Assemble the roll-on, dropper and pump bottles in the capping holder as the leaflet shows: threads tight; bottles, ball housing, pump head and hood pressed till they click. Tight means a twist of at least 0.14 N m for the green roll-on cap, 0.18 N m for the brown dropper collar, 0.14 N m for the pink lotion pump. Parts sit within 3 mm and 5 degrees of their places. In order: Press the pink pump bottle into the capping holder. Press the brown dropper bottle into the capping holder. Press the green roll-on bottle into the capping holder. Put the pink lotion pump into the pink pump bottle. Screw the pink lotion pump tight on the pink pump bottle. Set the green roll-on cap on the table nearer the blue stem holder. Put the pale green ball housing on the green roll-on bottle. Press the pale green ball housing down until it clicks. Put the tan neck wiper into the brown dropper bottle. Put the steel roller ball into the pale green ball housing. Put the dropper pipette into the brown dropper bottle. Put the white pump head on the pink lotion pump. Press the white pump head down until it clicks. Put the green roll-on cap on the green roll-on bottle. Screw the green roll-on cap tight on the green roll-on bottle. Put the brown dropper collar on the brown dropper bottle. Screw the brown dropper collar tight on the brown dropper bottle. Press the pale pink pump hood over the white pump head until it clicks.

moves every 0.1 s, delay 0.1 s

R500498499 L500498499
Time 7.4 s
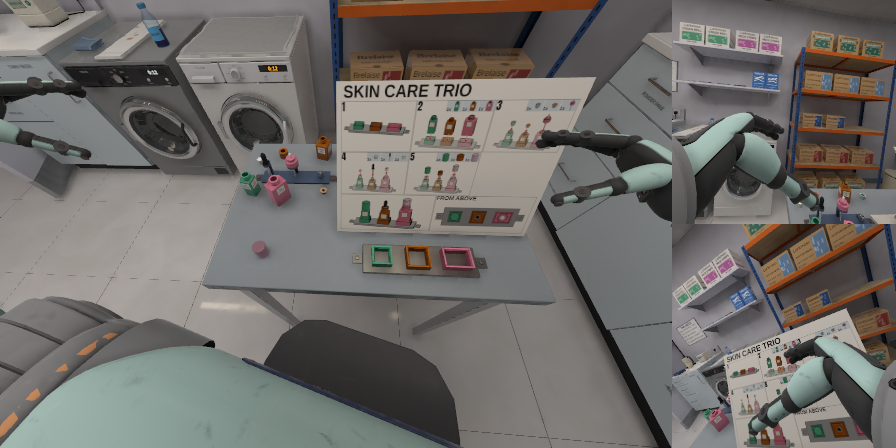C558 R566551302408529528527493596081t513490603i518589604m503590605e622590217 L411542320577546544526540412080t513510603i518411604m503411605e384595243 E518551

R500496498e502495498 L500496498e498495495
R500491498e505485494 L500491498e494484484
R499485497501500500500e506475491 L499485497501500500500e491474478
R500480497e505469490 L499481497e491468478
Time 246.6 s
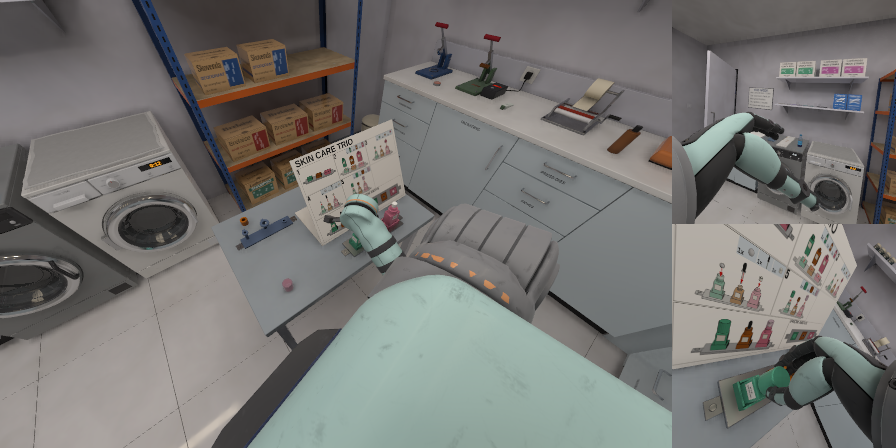C551 R520639359499600500544500590022t513523604i520558605m504557605e555624284 L372546194490546588591540489080t513510603i518411604m503411605e450572117 E451551

R498500501500545499500e434503502
R498500500500535499500e454498507
R499501501500520499500
hold
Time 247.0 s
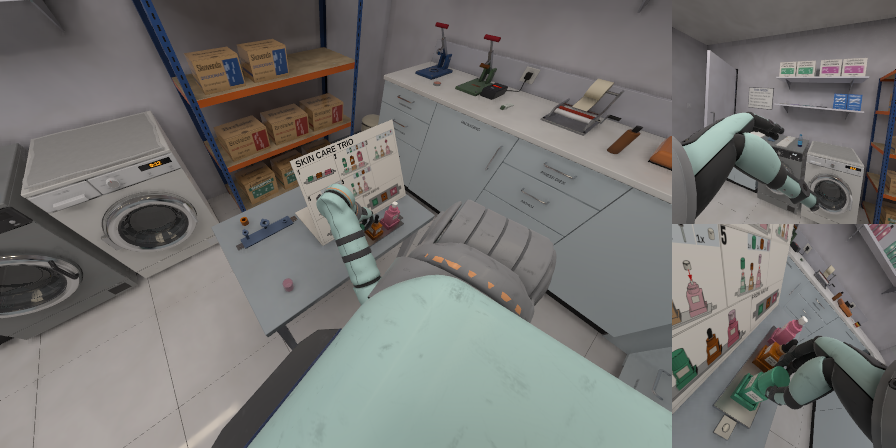C551 R520639359500600500587500550022t513523604i520558606m504557605e531626285 L372546194491546588591540489080t513510603i518411604m503411605e450572117 E451551

hold
R500500501
Rt502514496i499492498m500493498
Rt500505499i500497499m500498499
Rt500499500i500501500m500501500
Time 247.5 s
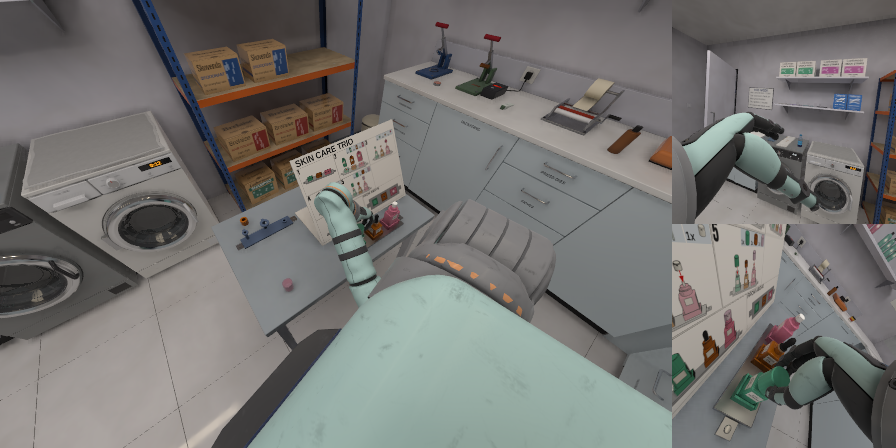C551 R520639359500600500588500547022t513523604i521558606m504557605e528626286 L372546194491546588591540489080t513510603i518411604m503411605e450572117 E451551

Rt500499500i500501500m500501500
Rt500498500i500502500m500501500
Rt500498500i500502500m500502500
Rt500494500i500504500m500504500
Rt500495500i499503500m501505500
Ri499501500
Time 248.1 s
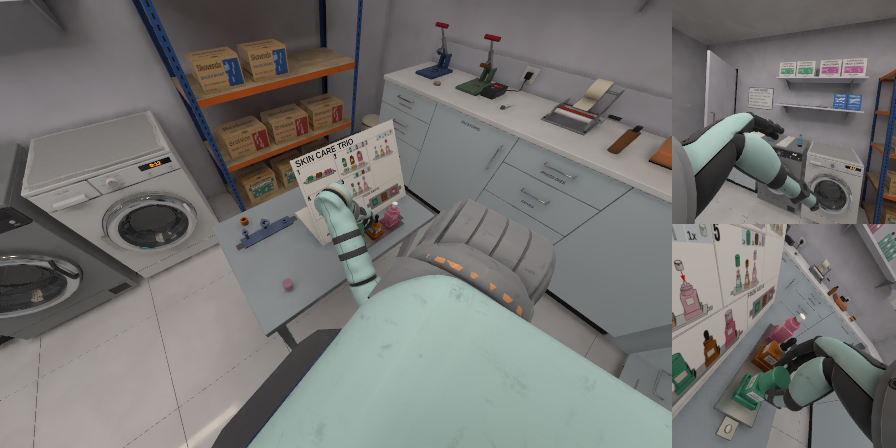C551 R519639359500600500588500547031t513518605i521562606m504562605e528626286 L372546194491546588591540489080t513510603i518411604m503411605e450572117 E451551

Rm501500500
R501499501500498500500
R501499501500487500500e527501503
R501499501500473500500
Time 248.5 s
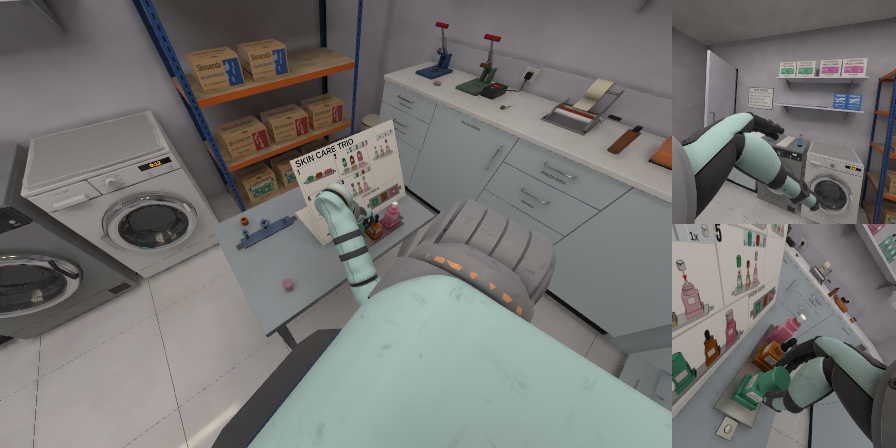C551 R520639359500600500586500551034t513516604i520563606m505563605e529626286 L372546194491546588591540489080t513510603i518411604m503411605e450572117 E451551

R502499501500460501500e573495508
R502499501500451501500
R501500500499447500500e597466522
R501500500499446500500
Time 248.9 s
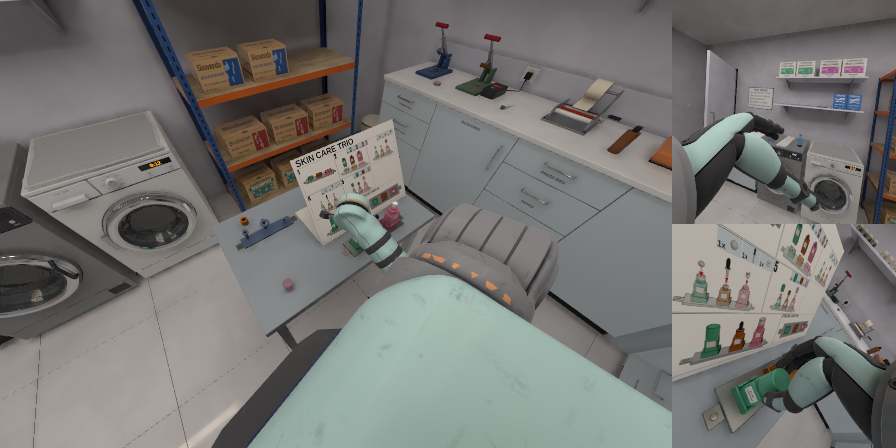C551 R520639359501600501540499592034t513516604i520563606m505563605e558623290 L372546194491546588591540489080t513510603i518411604m503411605e450572117 E451551

R500499500499446501500
R499499500498446501500
R499498500499446501500
R500498500499446501500
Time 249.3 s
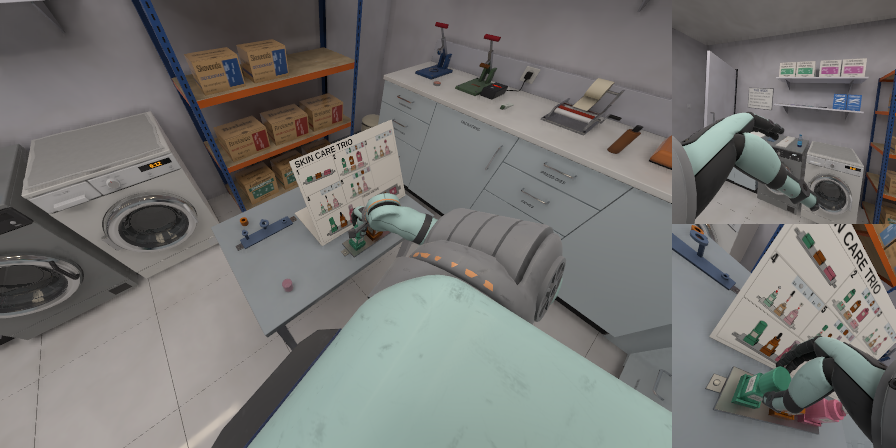C551 R519640359501600500462501592034t513516604i520563606m505563605e591599302 L372546194491546588591540489080t513510603i518411604m503411605e449573117 E451551

R499499500499446501500
R499498501499447501500e503423550
R500498503500451501500e490438545
R500498506500457501500e489482523
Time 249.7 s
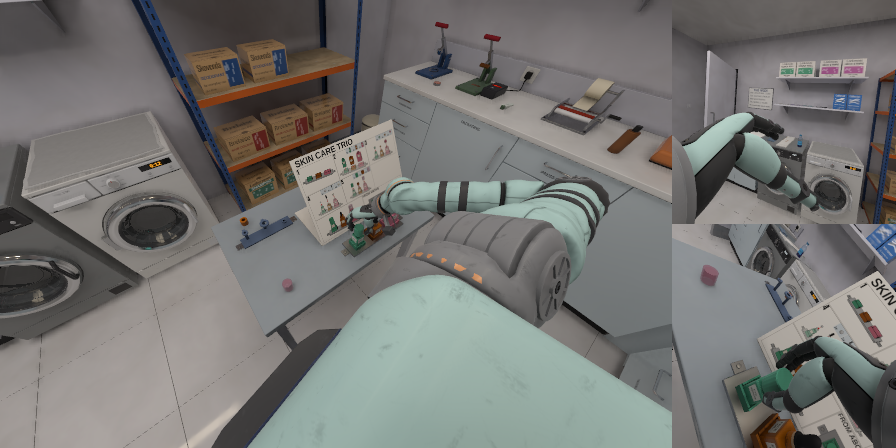C551 R520640358501600499407502537034t513516604i520563606m505563605e600568319 L372546194491546588591540489080t513510603i518411604m503411605e449572117 E451551

R499497505500456501500e489517509
R498497501500451501500e484525512
R498497500500448501500
R499498500499447500500
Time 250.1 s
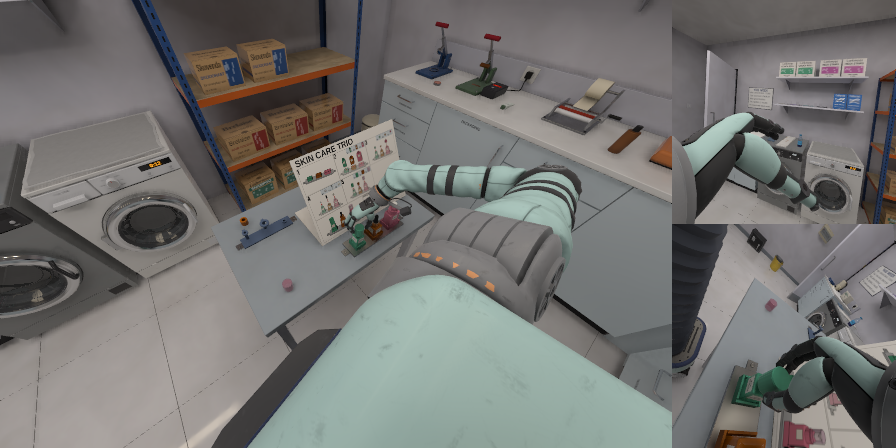C551 R520639359500600500405500469034t513516604i520563606m505563605e595568326 L372546194491546588591540489080t513510603i518411604m503411605e449572117 E451551

R499498501499446499500
R499499501500447499500
R499498501500453499500t500505500i500494500m500495500
R499498501500464499500
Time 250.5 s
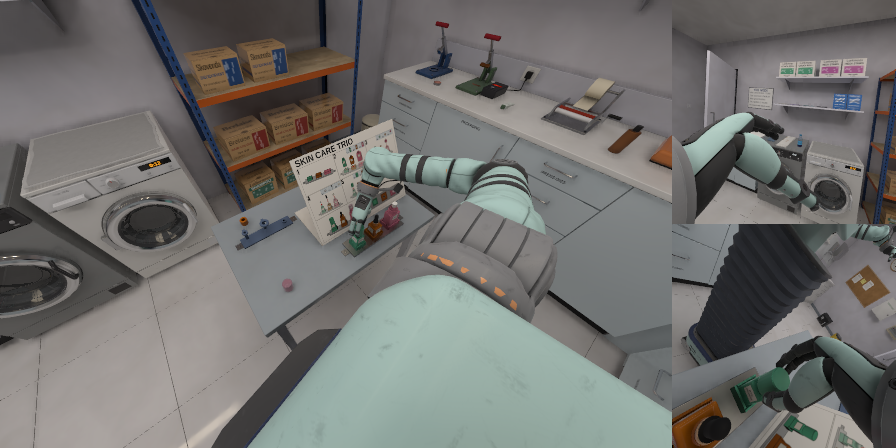C551 R520639358499600500456499410034t513516604i520563606m505562605e582573337 L372546194490546588591540489080t513510603i518411604m503411605e450572116 E451551

R500498501501477499500t500505500i500494500m500495500
R501498500501490499500t500504500i500499500m500495500
R501499500t500504500m500495500
Rt500501500i500497499m500499500
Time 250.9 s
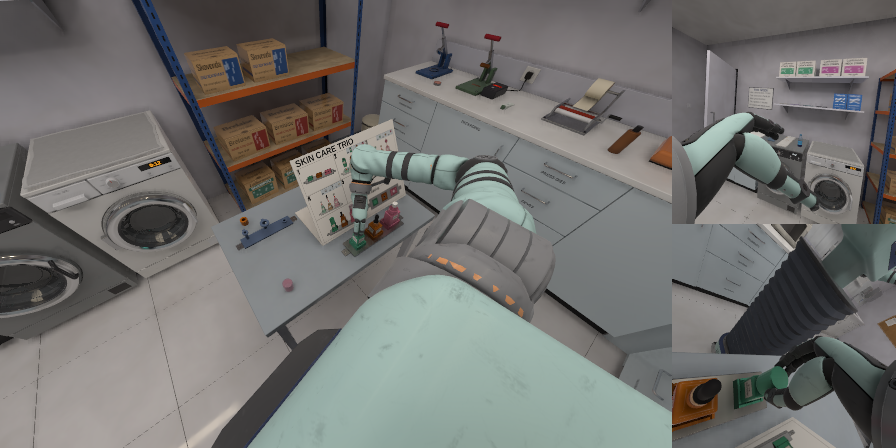C551 R520639359500600500484500401025t513520605i520559606m505557605e575574341 L372546194491546588591540489080t513510603i518411604m503411605e450572116 E451551

Rt501508498i499493498m500497498
R501499501500507500500t501516495i499489497m500494497
R501499501500521500500t502521493i499487497m500491496
R501499500500535500500
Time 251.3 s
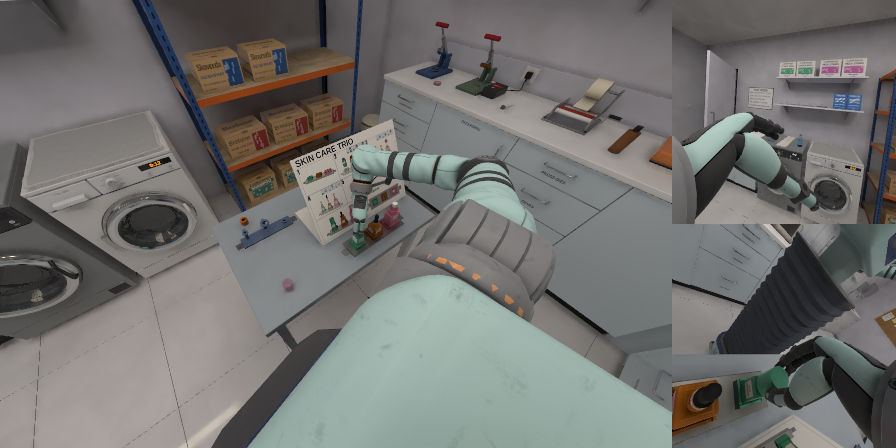C551 R520639359500600500475500403023t512522604i520558605m505557605e576574341 L372546194491546588591540489080t513510603i518411604m503411605e450572116 E451551

R501499500500545500500m499490496
R501499500500550500500t504519494
R501499499500552500500
R501499499500553501500
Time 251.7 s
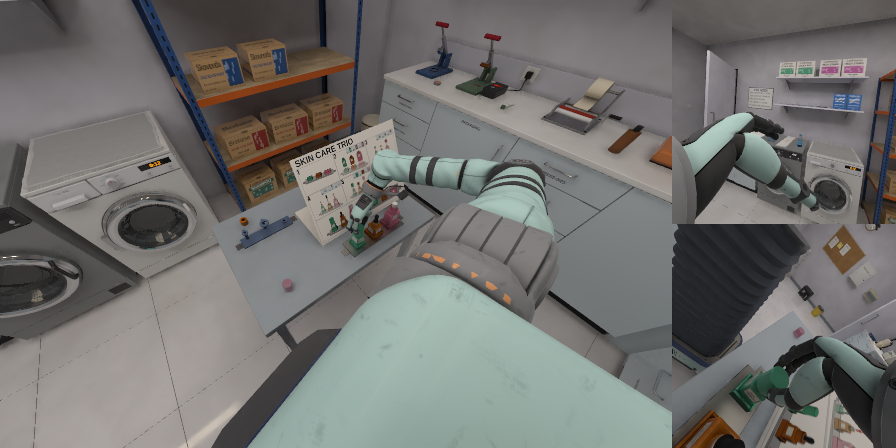C551 R520639359501600500420501440022t511522604i521557606m505556605e586571334 L372546194491546588591540489080t513510603i518411604m503411605e449572116 E451551

R500500500501553500500e526484476
R501500500501551500500
R501499499500547501500e512477491
R499500497500543501500e513511478
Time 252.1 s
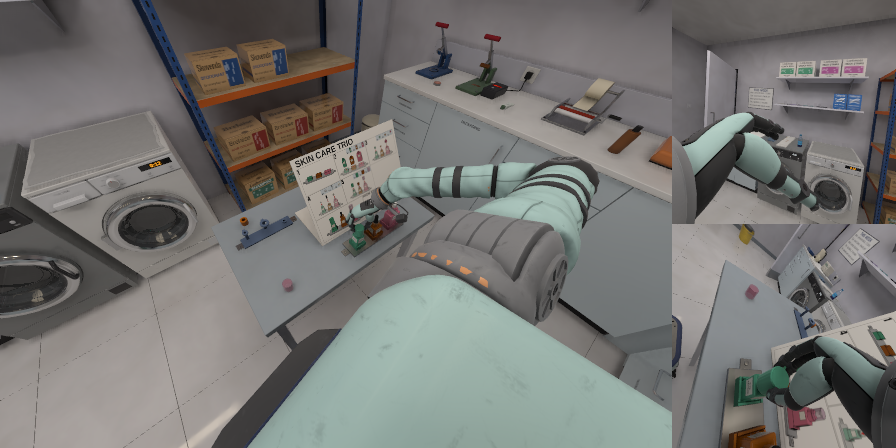C551 R520639359501600500401501513022t511522604i521557606m505556605e597564325 L372546194490546588591540489080t513510603i518411604m503411605e450572117 E451551

R498500497500545501500t505519494i497487496m500491497e513552458
R500499499500551501500t508520494i498489497
R500499499501554501500
R498499499501554500500
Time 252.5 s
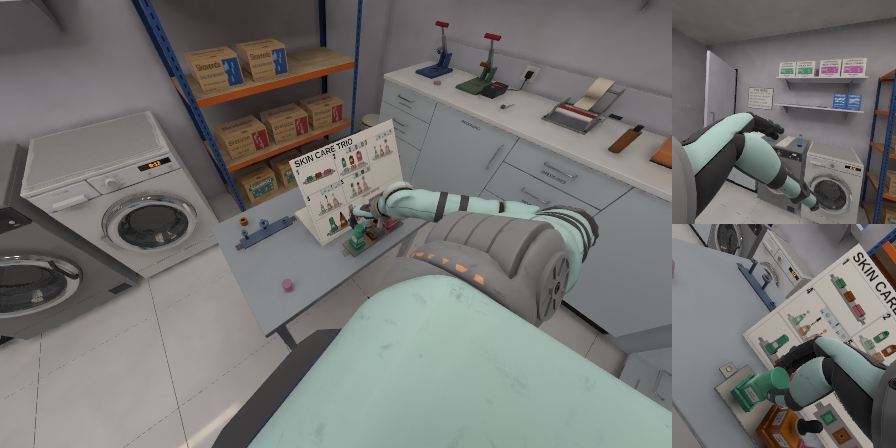C551 R520639359500600499433501574022t512522604i520557606m505556605e600579311 L372546194490546588591540489080t513510603i518411604m503411605e449572116 E451551

R497499499501553500500e459567472
R497499499501554500500i498487496
R497499500500553500500
R497499501500553500500
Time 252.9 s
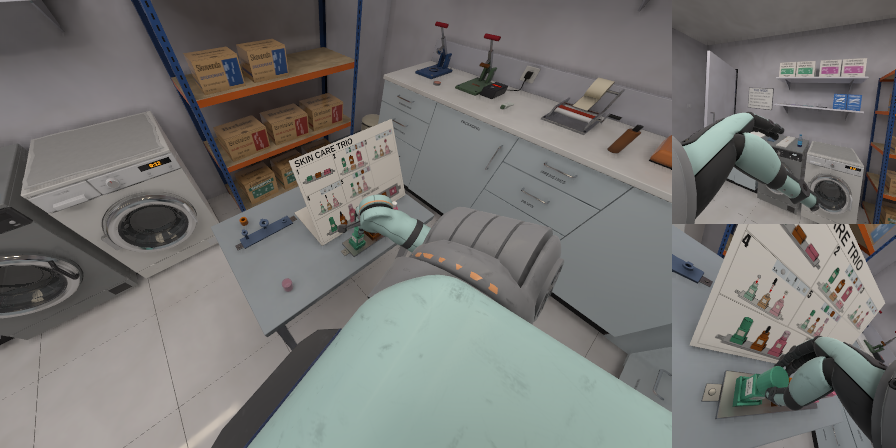C551 R520639359499600500506500600022t513522604i521557606m505556605e584607298 L372546194490546588591540489080t513510603i518411604m503411605e449572117 E451551

R497499501500553499500e408541478
R497499501500552499500
R497499501500545499500
R497499501500535499500t504516496i498491498m500494498e438503496
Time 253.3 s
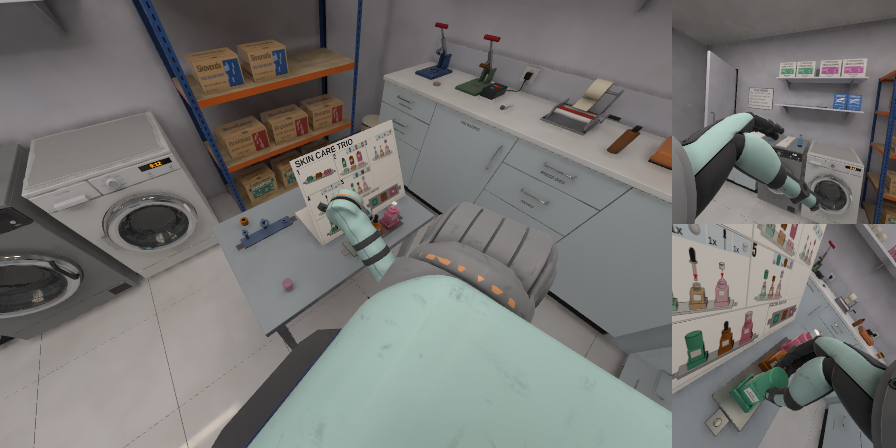C551 R520640359499600500574501567022t513521604i520557606m505555605e547625289 L372546194490546588591540489080t513510603i518411604m503411605e450572117 E451551

R497499501500520499500t501505499i499497499m500498499
Rt500499500i501500500m500500499
R499499501501502500500t501498500i501500500m500500499
Rt501497500i500501500m500501500
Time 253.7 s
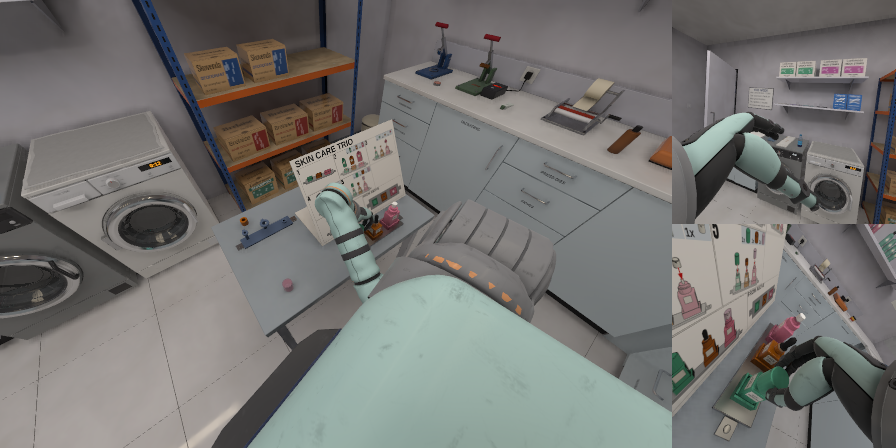C551 R520640359500600500588500547025t512521604i521559606m505557605e531626287 L372546194490546588591540489080t513510603i518411604m503411605e450572117 E451551

Rt501497500i499502500m500501500
Rt500495500i499505499m500504500
Rt500496500m500505500
Rt500498500i500502499m501505500
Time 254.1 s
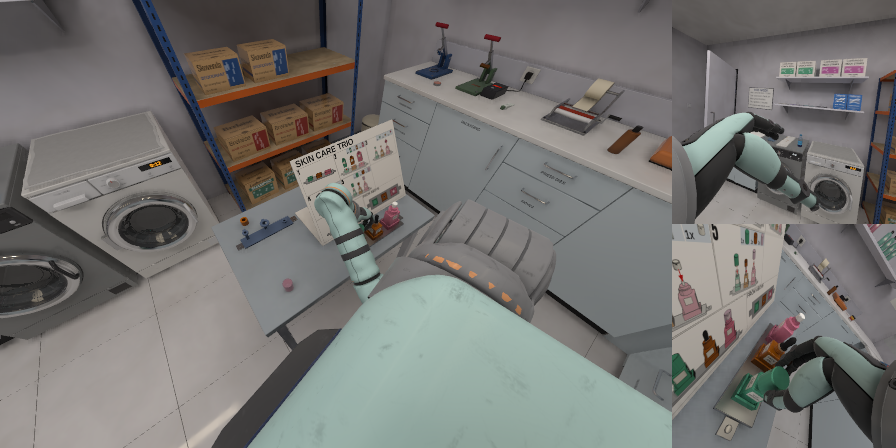C551 R520640359500600500588500547031t512517604i520562606m505560605e531626287 L372546194491546588591540489080t513510603i518411604m503411605e450572117 E451551

Rm501502500
R500499501500498500500i500499500
R501499501500486500500m500499500
R501499501500472500500
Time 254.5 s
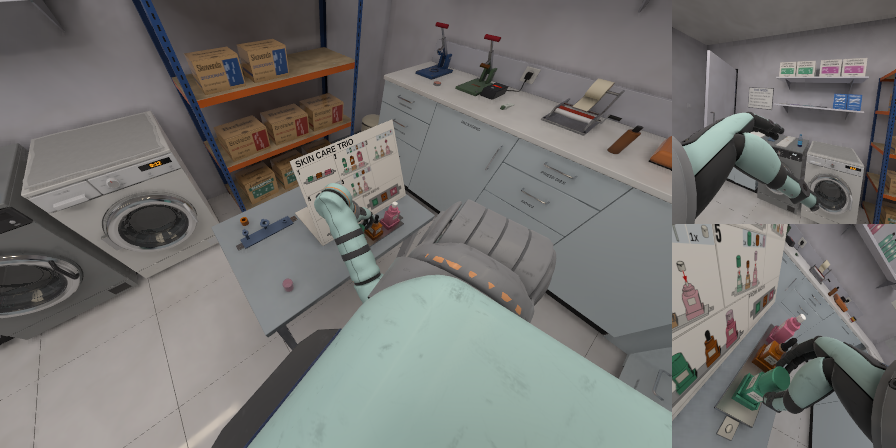C551 R519639359500600501586500550035t512516604i520563605m506563605e531626287 L372546194491546588591540489080t513510603i518411604m503411605e450572117 E451551

R502499501500460500500e575492511
R502500501500451500500
R502500500499447500500
R501500500498447501500
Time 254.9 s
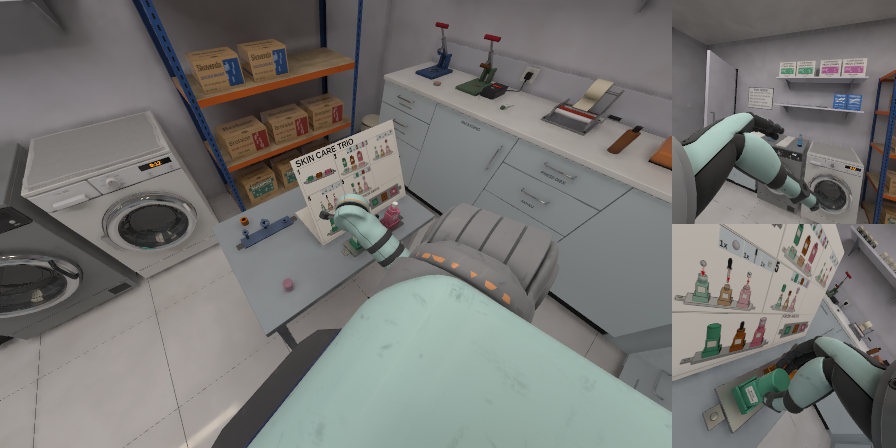C551 R520639359501600501549498587034t512516604i520563605m505563605e561622292 L372546194491546588591540489080t513510603i518411604m503411605e450572117 E451551

R500499500498446501500e578434529
R500499500499446501500
R499499500499446501500
R499498501499446501500
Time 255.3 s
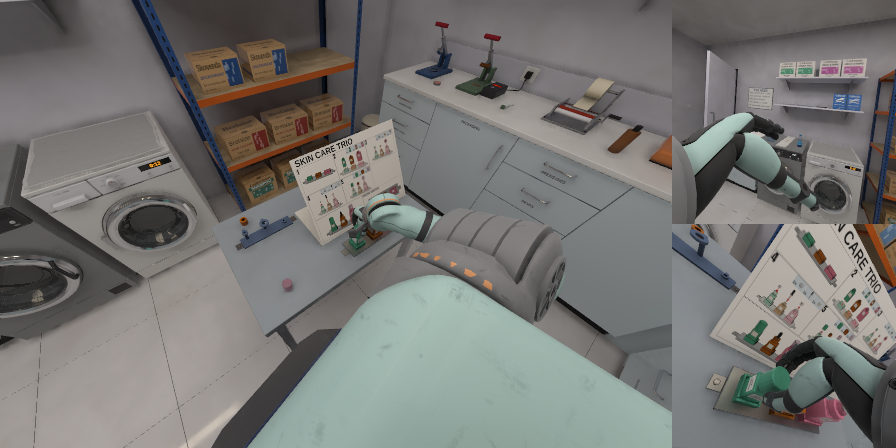C551 R520640358501600500462501592034t512516604i520563605m505563605e593596304 L372546194491546588591540489080t513510603i518411604m503411605e449572117 E451551

R499498501499446501500
R498498501499448502500
R499498502500458502500
R501498506501470501500e476448536
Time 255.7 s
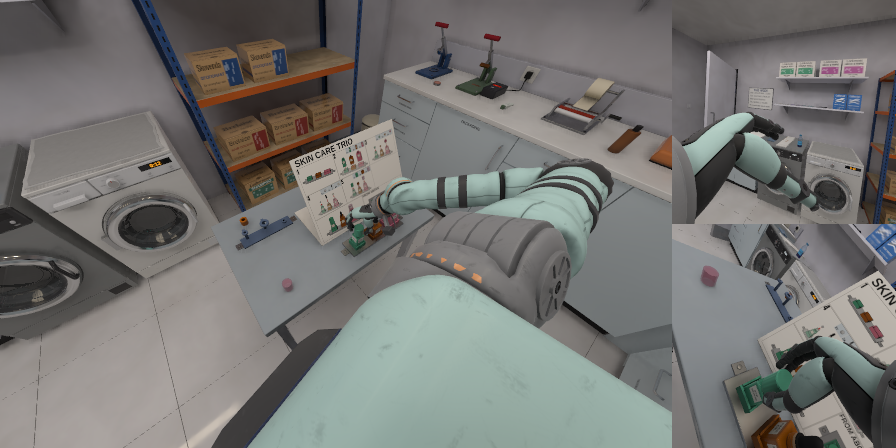C551 R519640358500600499408501538034t512516604i520563605m505563605e599563322 L372546194490546588591540489080t513510603i518411604m503411605e449572117 E451551

R501498506501475500500e493494509
R499497502500474500500e504525494
R499498499499464500500
R500498499500453500500
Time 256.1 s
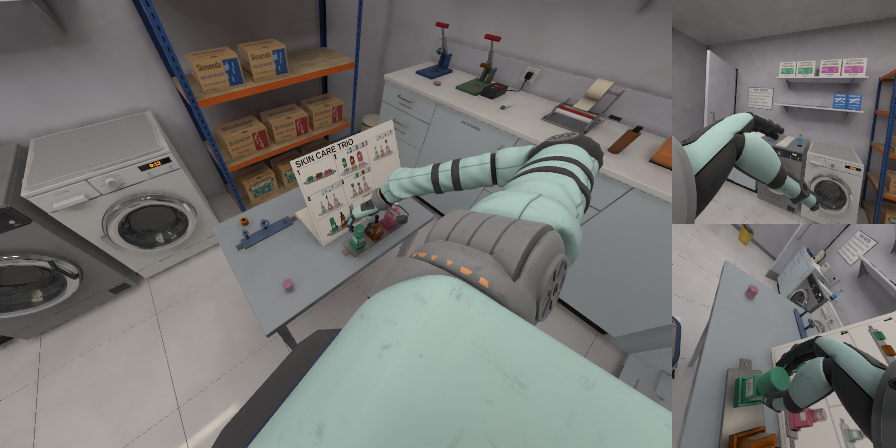C551 R520640359501600500400501497034t512516604i520563605m505563605e595556329 L372546194491546588591540489080t513510603i518411604m503411605e450572116 E451551

R499498501500448501500
R498499502499447500500
R497499501500447499500
R498499501500448499500t500502500i500499500m500498500
